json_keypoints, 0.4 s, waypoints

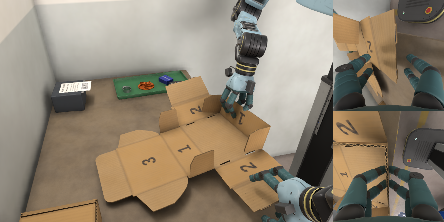R 293 -61 78, 20 12 -97, -97 -10 -21, 0, tips 19 -8 128, 19 5 127, -19 6 128, -19 -7 128. L 358 256 66, 8 -71 -70, -8 70 -71, 75, tips 19 46 131, 19 -46 131, -19 -45 131, -19 45 131. Base. Camera 666 579 554, -19 -81 -55, -97 23 -1
{"right": {"points": [269.1, -75.4, 194.6, 302.4, -59.8, 79.9, 282.9, -61.8, 75.7], "thumb": [18.5, -8.4, 128.5], "index": [18.6, 5.0, 127.2], "middle": [-18.6, 5.6, 127.8], "ring": [-18.6, -7.4, 128.2]}, "left": {"points": [348.4, 341.5, 149.9, 353.8, 289.6, 31.8, 361.5, 223.2, 99.7], "thumb": [18.7, 45.7, 131.1], "index": [18.6, -45.8, 131.5], "middle": [-18.6, -45.4, 131.4], "ring": [-18.6, 45.0, 131.4]}, "base": [0.0, 0.0, 0.000]}

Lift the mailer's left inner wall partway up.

{"right": {"points": [266.4, -64.3, 156.3, 301.2, -59.0, 41.1, 281.8, -61.4, 36.9], "thumb": [18.5, 1.9, 123.9], "index": [18.6, -14.0, 115.2], "middle": [-18.6, -15.6, 114.6], "ring": [-18.6, 18.6, 110.2]}, "left": {"points": [354.6, 281.8, 159.1, 360.3, 230.7, 40.6, 368.1, 163.8, 108.3], "thumb": [18.7, 45.9, 131.1], "index": [18.6, -46.2, 131.4], "middle": [-18.6, -45.0, 131.3], "ring": [-18.6, 45.4, 131.4]}, "base": [-0.2, -0.2, 0.000]}
